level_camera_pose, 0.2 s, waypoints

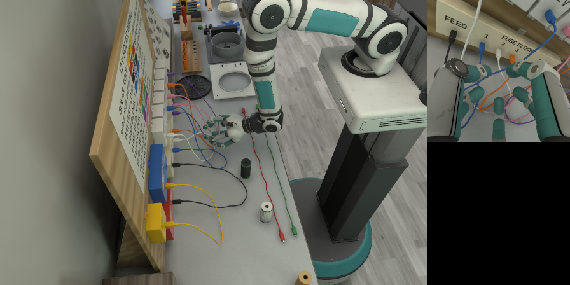R -57 887 805, -87 45 22, 37 28 89, 46, tips 0 -31 146, 29 -9 147, 18 25 146, -18 25 147, -30 -9 147. Base. Camera 1059, -4 76 65, 100 5 0
R486722451413545522537528589046t500500500i500500500m500500500r500500500l500500500 B500500500

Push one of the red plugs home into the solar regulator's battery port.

R496722454419548535552527581046m500501500 B500499500
